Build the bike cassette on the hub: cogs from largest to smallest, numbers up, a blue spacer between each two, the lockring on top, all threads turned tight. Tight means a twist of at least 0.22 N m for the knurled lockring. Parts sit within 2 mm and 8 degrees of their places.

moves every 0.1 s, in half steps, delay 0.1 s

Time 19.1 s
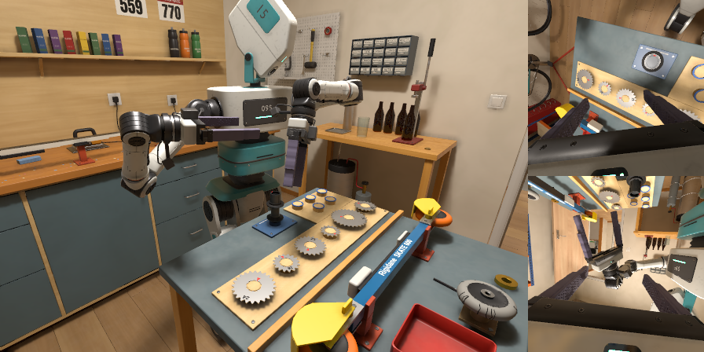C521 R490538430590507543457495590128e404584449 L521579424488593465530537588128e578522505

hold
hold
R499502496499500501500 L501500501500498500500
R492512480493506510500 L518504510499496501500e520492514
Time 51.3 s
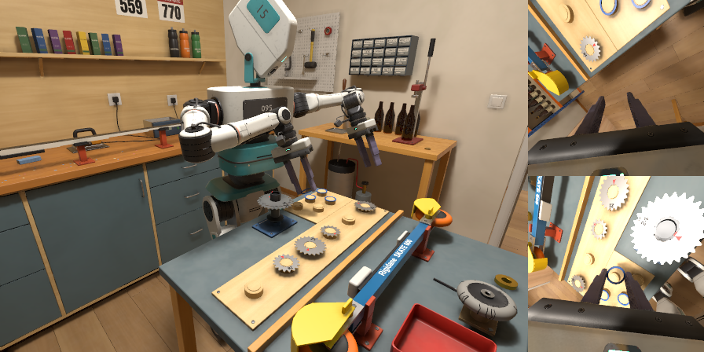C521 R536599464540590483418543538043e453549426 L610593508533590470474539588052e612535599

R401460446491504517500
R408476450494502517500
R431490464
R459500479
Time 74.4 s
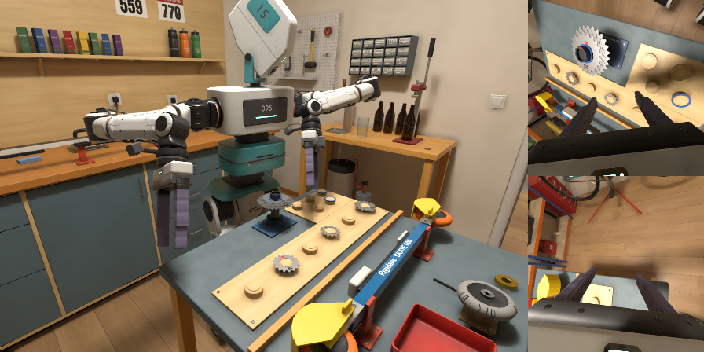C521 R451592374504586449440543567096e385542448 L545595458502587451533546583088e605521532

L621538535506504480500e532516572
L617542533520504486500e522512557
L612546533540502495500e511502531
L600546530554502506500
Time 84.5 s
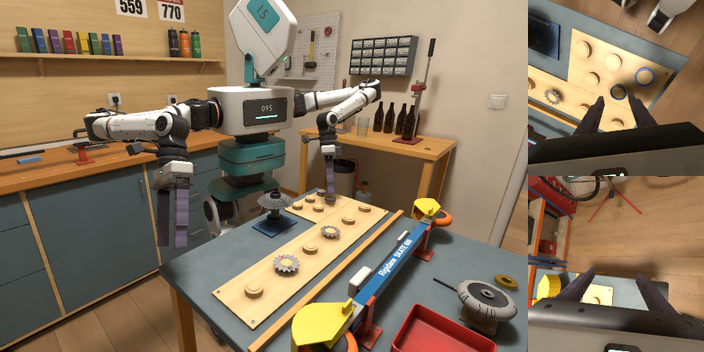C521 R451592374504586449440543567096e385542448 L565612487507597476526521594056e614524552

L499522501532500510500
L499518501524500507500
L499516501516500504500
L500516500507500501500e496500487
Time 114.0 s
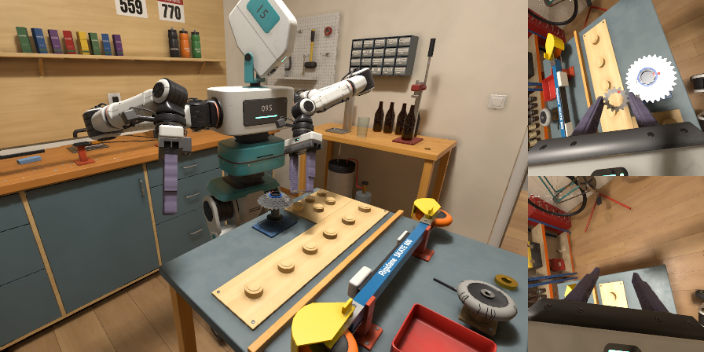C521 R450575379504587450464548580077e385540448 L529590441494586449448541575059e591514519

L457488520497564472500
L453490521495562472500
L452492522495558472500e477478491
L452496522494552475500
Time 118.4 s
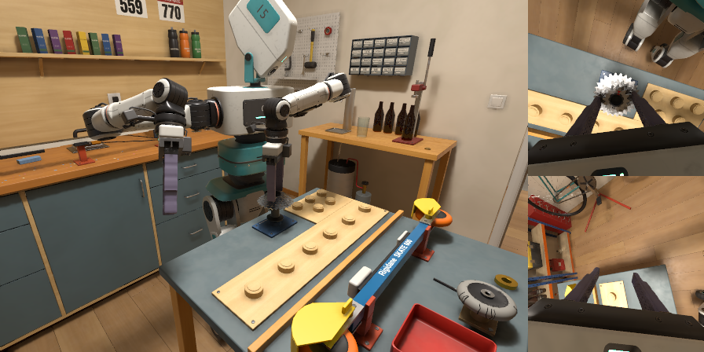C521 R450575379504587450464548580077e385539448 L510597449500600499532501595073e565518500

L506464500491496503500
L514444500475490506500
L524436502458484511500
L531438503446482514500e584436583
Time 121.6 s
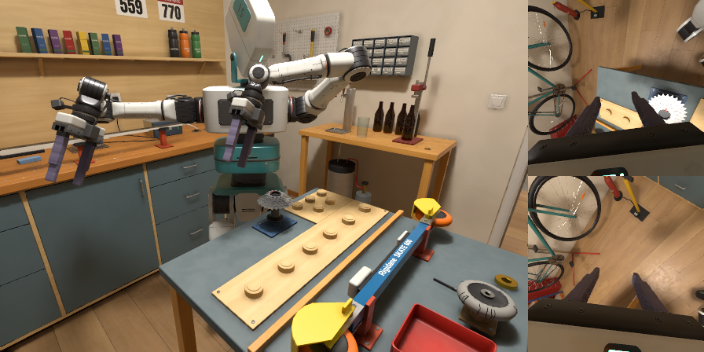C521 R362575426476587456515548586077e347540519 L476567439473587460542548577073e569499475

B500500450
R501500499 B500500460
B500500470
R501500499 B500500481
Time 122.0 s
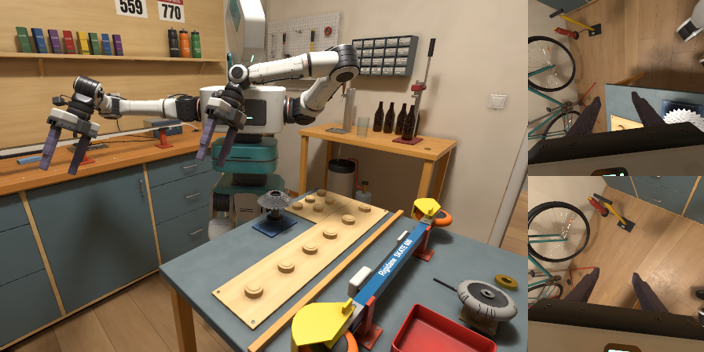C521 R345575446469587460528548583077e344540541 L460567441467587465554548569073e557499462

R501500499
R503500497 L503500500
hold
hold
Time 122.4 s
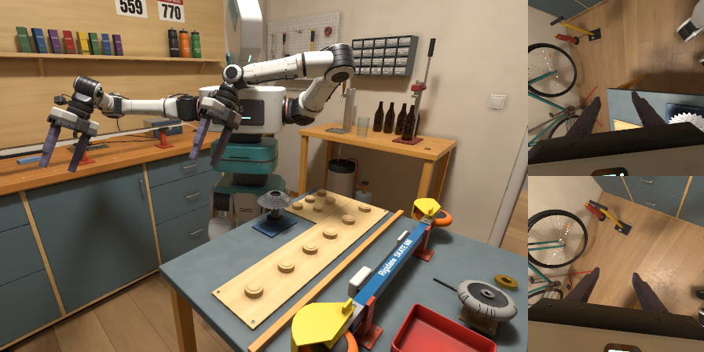C521 R342575450468587461531548582077e344540545 L456567442465587466556548567073e554499460

hold
L524500493501496501493
L551500483503488503500
L586504474504478501500
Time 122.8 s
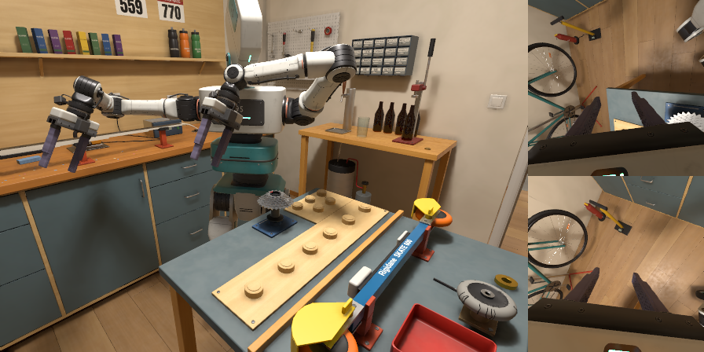C521 R342575450468587462531548582077e344540545 L458567442465587466555549568073e557500460

L613506467503468500500
L625508464503460500500e589512536
L627510464504456499500e582514540
L629512463506452500500e579522540
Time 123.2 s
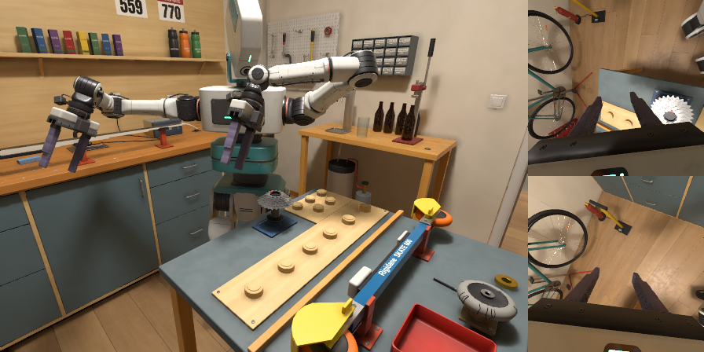C521 R342575450468587462531548582077e344540545 L481568435472588461538548579066e575503465

L629514463506450503500e578530541
L629516463503446506500e573536546
L629518465501444507500e566542547
L627516464503442509500e561544547
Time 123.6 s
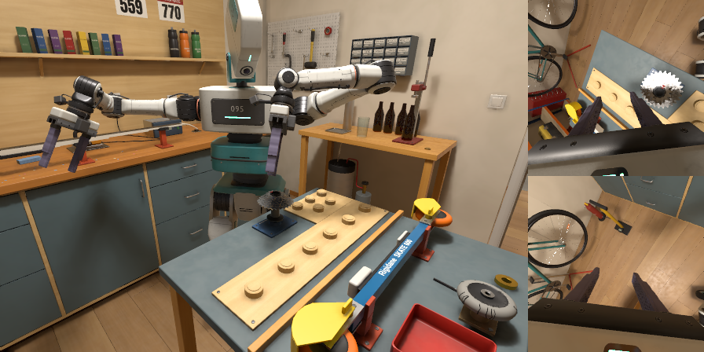C521 R342575450468587462531548582077e344540545 L509571427485588456504545589066e592510475

L627518464503440511500e553546546
L627520464500438511500e548548546
L627522464499436513500e541548544
L626522463497436514500e535546544
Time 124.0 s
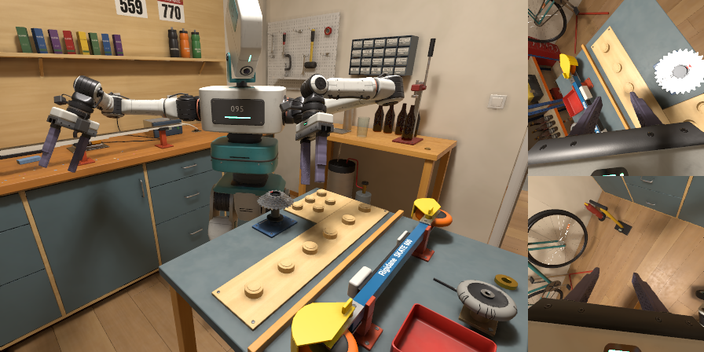C521 R342575450468587462531548582077e344539545 L537575419497588453461542582066e605521486

L625524464494438514500
L625524464493438516500
L625526464493438516500
L625528464491440514500
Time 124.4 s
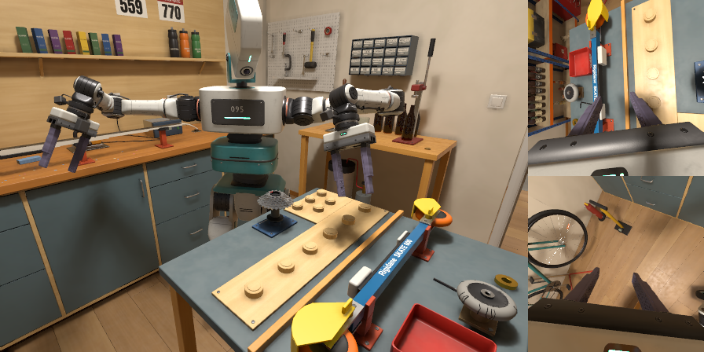C521 R342575450468587462531548582077e344540545 L564581411509587452423537552066e612531495

L623528463489442514500
L623530463487442515500
L622532464487444515500
L620534463487448515500
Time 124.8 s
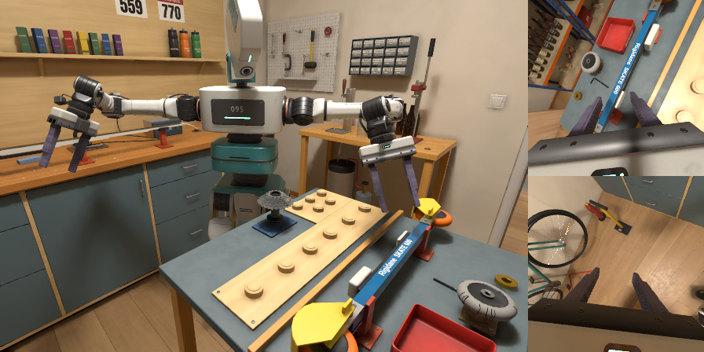C521 R342575450468587462531548582077e344540545 L592587404520586453405528511066e615538501

L618536460486452514500
L616540458486454514500
L613544458489456514500
L609550457491460514500
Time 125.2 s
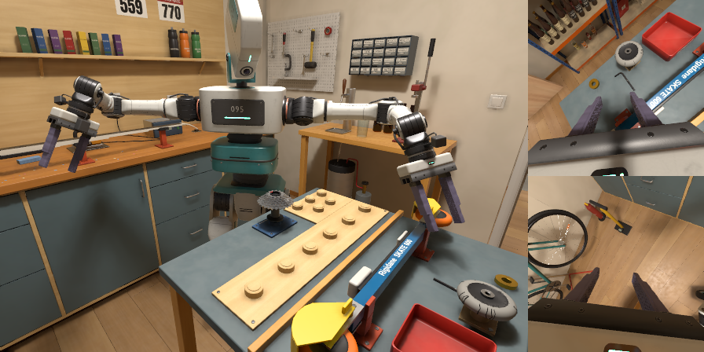C521 R342575450468587462531548582077e344540545 L618596396527585454405515472066e614539500

L605554455494466514500
L589562454496472513500
L571570452496476513500
L547568456496486507500
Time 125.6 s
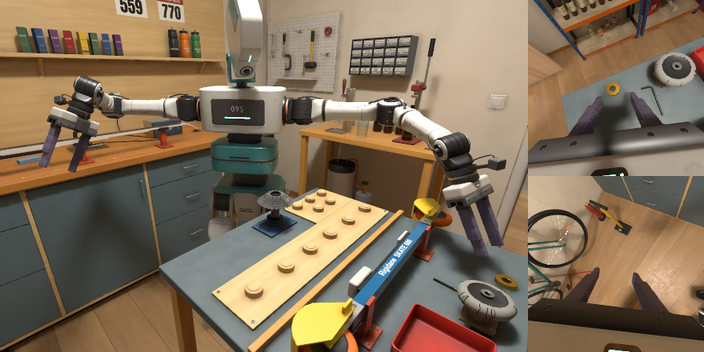C521 R342575450468587462531548582077e344540545 L641608387530586459415504447066e609537488

L526560463
L513544473
L504528482
hold
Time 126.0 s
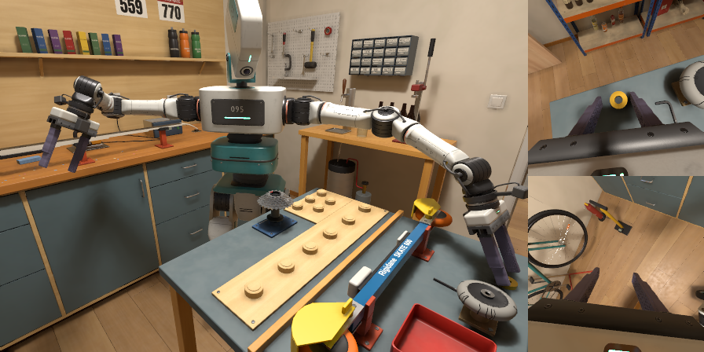C521 R342575450468587462531548582077e344540545 L649621380529587460419500441066e600544474

L499504496
hold
hold
L494500500
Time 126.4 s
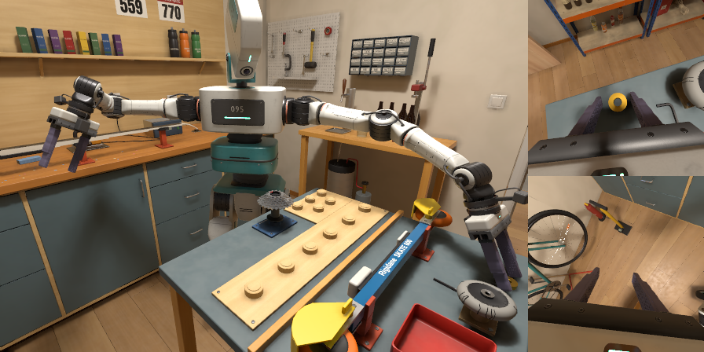C521 R342575450468587462531548582077e344540545 L649623379529586459419500442066e599545472

L490500501
hold
L497500500
hold
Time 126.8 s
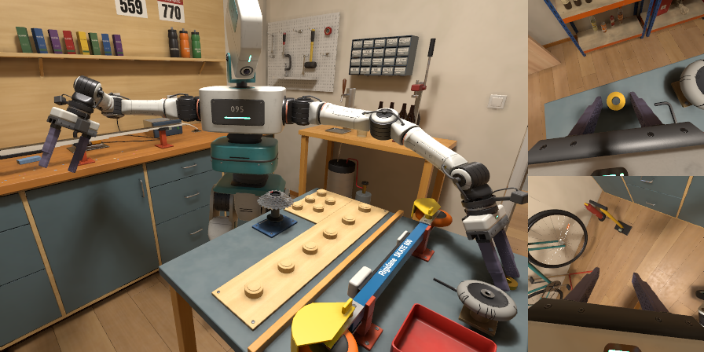C521 R342575450468587462531548582077e344540545 L648623379529586459419500442066e600545473

hold
L500500500500500500460
L500500500500500500460
L500500500500500500460
hold
L500500500500500500460
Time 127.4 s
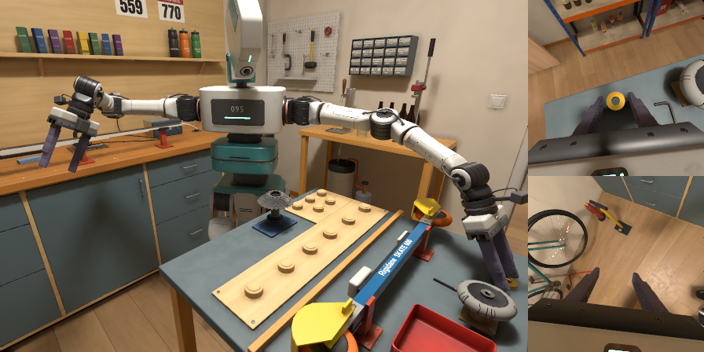C521 R342575450468587462531548582077e344540545 L648623379529586459419500442047e600544473

L500500500500500500490
L500498500500500500490
L497492503500500500490
L493480510
L484454524
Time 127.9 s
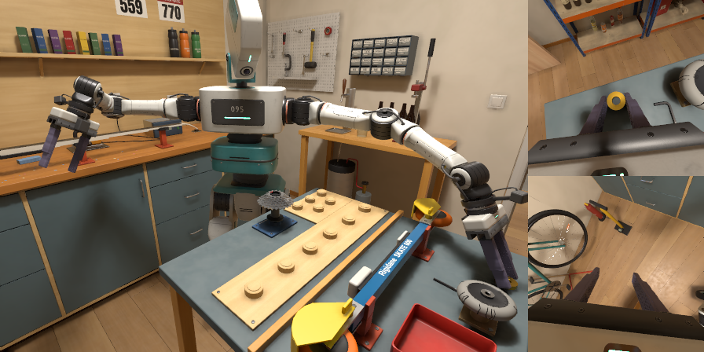C521 R342575450468587462531548582077e344540545 L647622379529586459419500442041e600544474

L473432535501502499500
L453422544500506497500
L436426549500510494500
L420434553500514492500
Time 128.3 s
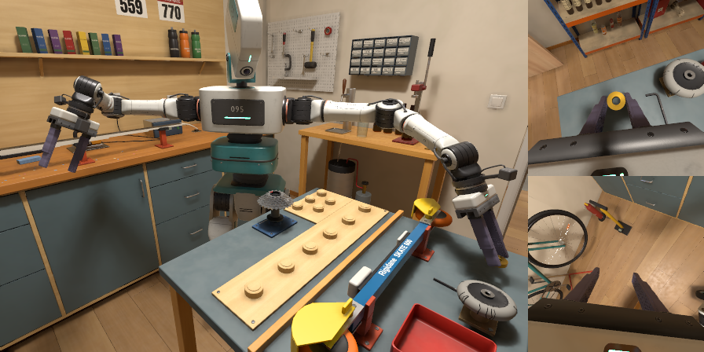C521 R342575450468587462531548582077e344540545 L641609386530586458418501443041e609537487

L408442555501518493500
L398452553503520494500
L392460553504522496500
L388468554509524497500
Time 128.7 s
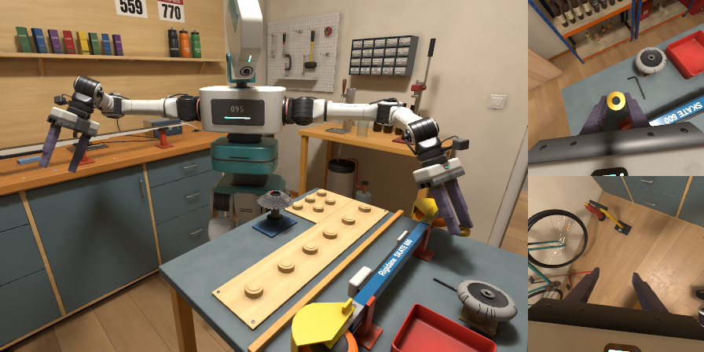C521 R342575450468587462531548582077e344540545 L622596398530584454411506454041e615540502

L387472556510526499500
L385476554510526499500
L384482553510528499500
L379486552510530499500
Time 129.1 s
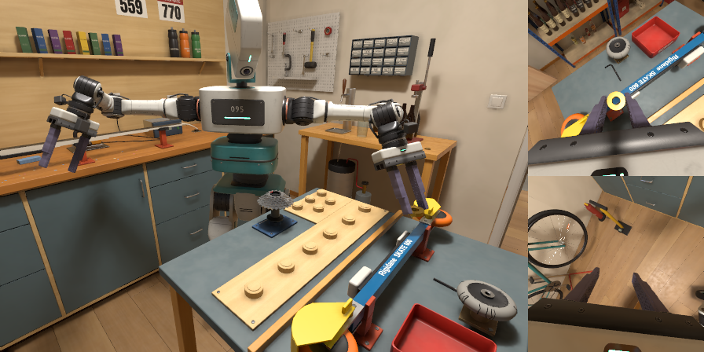C521 R342575450468587462531548582077e344540545 L597589409524585453405511471041e616542507

L379488552508530500500
L379490554510530501500
L379494554510530501500
L378496553508530503500e485468462
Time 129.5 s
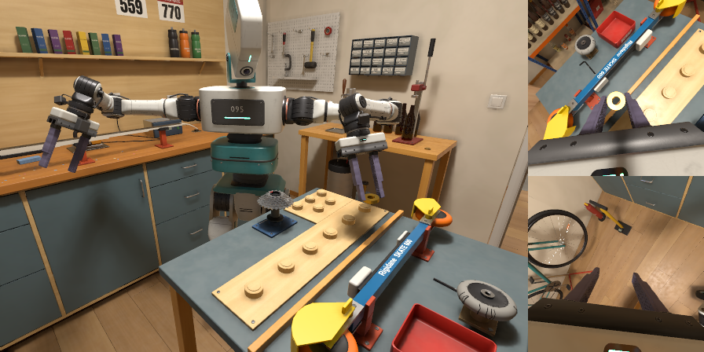C521 R342575450468587462531548582077e344540545 L572586421514587454401513493041e615540504

L378500553507530504500e480456457
L377500554510528504500e476454445
L378504556514528506500e465452436
L375508556520528509500
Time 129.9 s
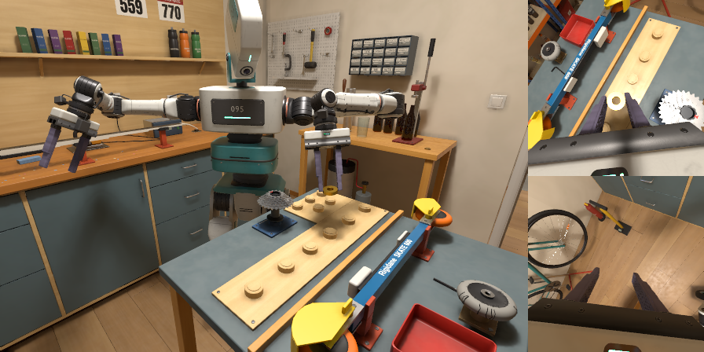C521 R342575450468587462531548582077e344540545 L546585432503590456402511515041e611531494

L377508554524526513500
L388510552521520510500
L405510543514514506500
L432508531506510503500e451470456
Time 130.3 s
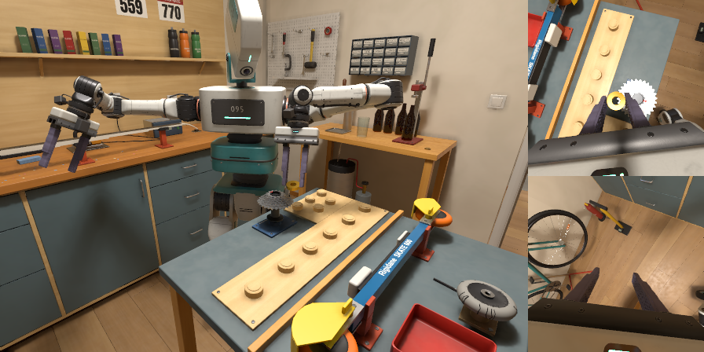C521 R342575450468587462531548582077e344540545 L521587444491595469406502533041e600521478

L459506521503506503500
L480504511
hold
hold
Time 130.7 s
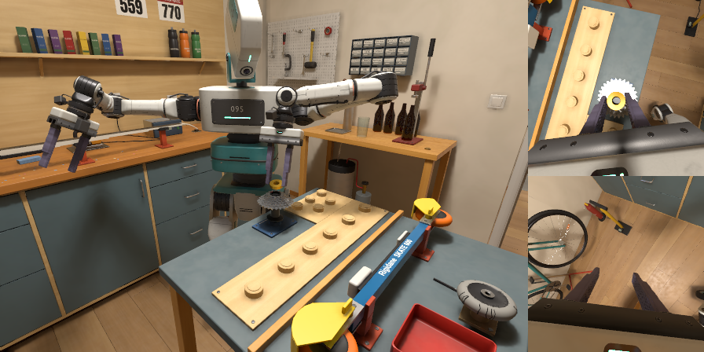C521 R342575450468587462531548582077e344540545 L510588449489595472407500537041e593517472

hold
L500500500497490500500
L501502499493480499500
L500506497490470499500
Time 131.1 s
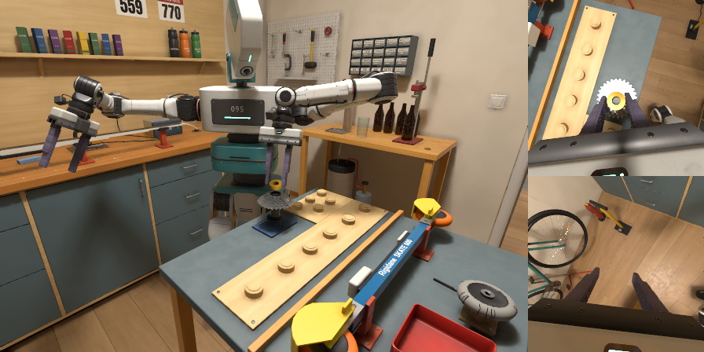C521 R342575450468587462531548582077e344540545 L510588449490595471405500532041e592516471

L500506497489464500500
L501506499489462500500
L501506499489462500500e452474477
L501506499489460500500
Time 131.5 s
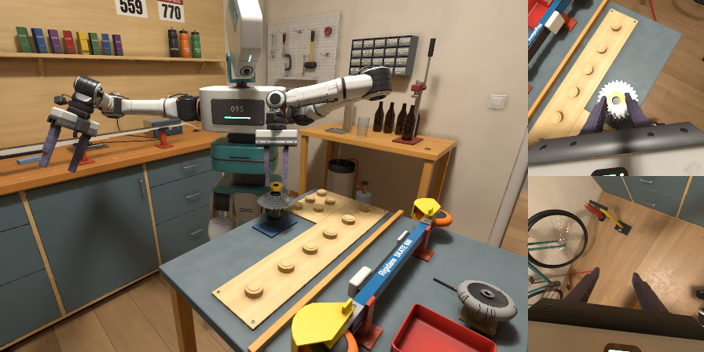C521 R342575450468587462531548582077e344540545 L510589448500592461400502506041e585513467

L501506499489460500500
L501508501489462500500
L501506499489464500500
L501504499490470499500
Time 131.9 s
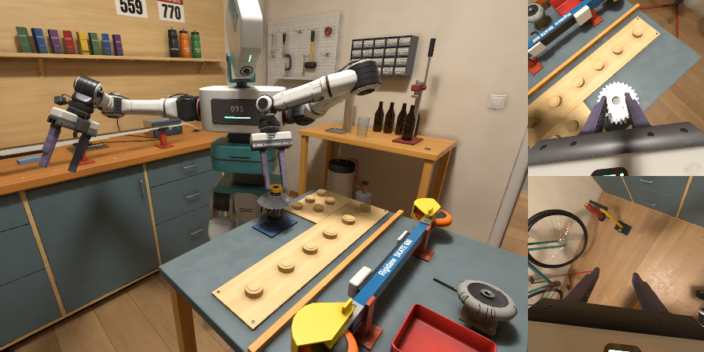C521 R342575450468587462531548582077e344539545 L511591448512588455403501477041e573509461

L500504500493476499500
L500506500497486500500
L500508500499492501500
L500510500
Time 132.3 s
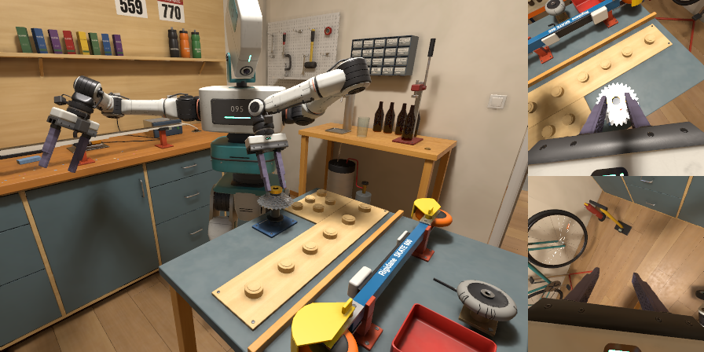C521 R342575450468587462531548582077e344539545 L511592448520586454407501462041e565507458

L500510500
hold
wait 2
L500502500
L500498500
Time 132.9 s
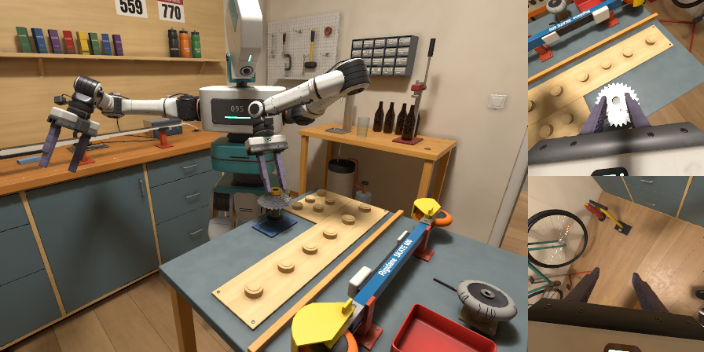C521 R342575450468587462531548582077e344539545 L511593448520586453408500461041e564508457

L500496500
L499494501
hold
L500498500
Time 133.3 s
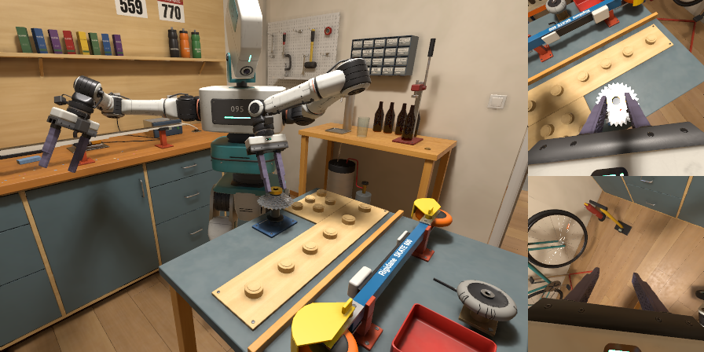C521 R342575450468587462531548582077e344539545 L511592448520586454408500461041e565508458

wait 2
L501500501
L501502501
L501504501
L500506500e496496501
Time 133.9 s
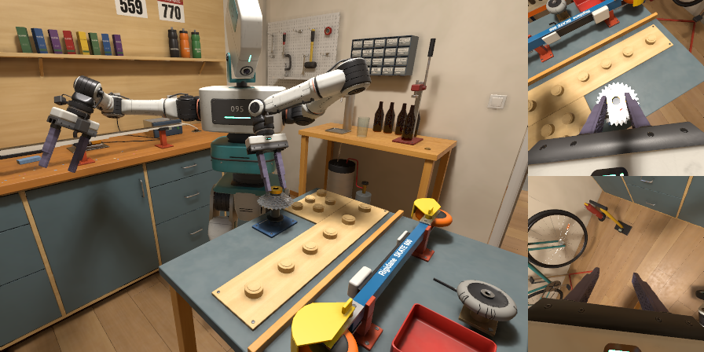C521 R342575450468587462531548582077e344539545 L511592448520586453408500461041e565508458

L500506500
L500506500
hold
hold
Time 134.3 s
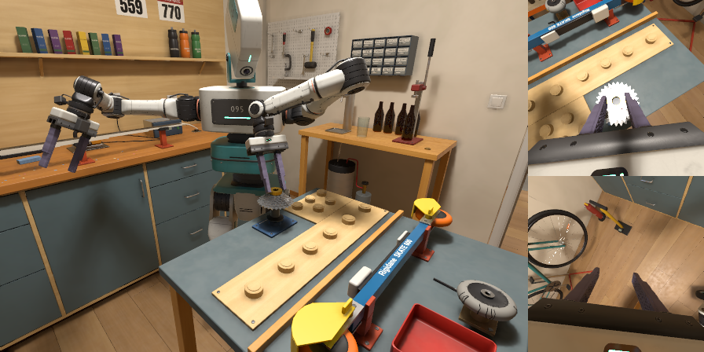C521 R342575450468587462531548582077e344540545 L511593448519586453408500461041e564508458

hold
hold
L501500501499500499514
hold
hold
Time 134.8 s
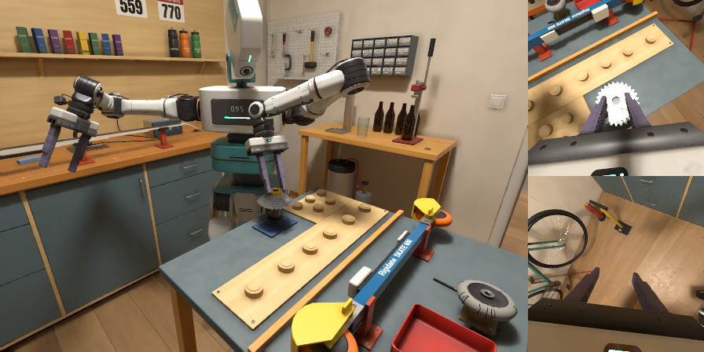C521 R342575450468587462531548582077e344540545 L511594448519586453408500461041e564508458

hold
hold
hold
L499500499503498503500
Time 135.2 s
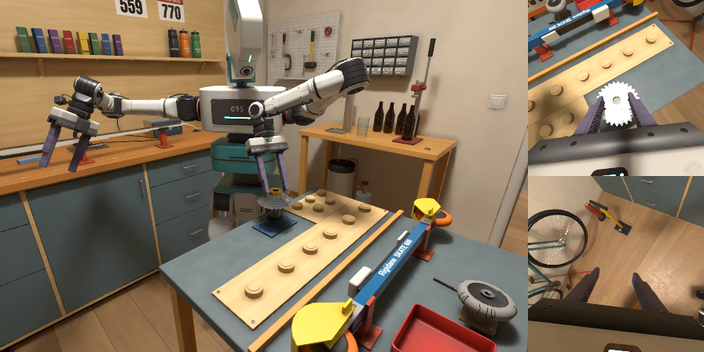C521 R342575450468587462531548582077e344540545 L511594448520586453408500461055e564508458

L499502499511488511500
L499502501523476520500
L499502501527466527500
L499502501525456528500
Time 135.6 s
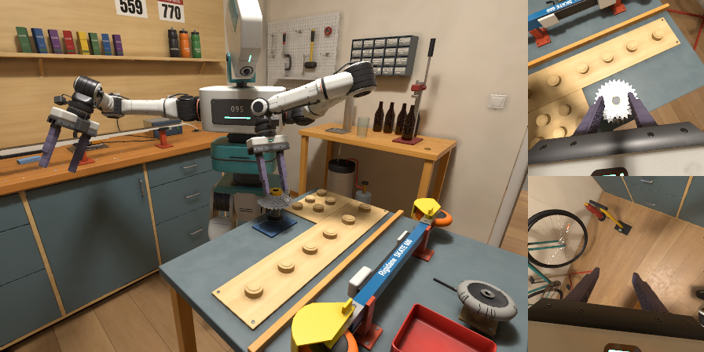C521 R342575450468587462531548582077e344540545 L511594448516592465414496450055e570510459

L497502503525452526500
L497502503528452523500
L499502501530452521500
L499500501528452517500e524514510
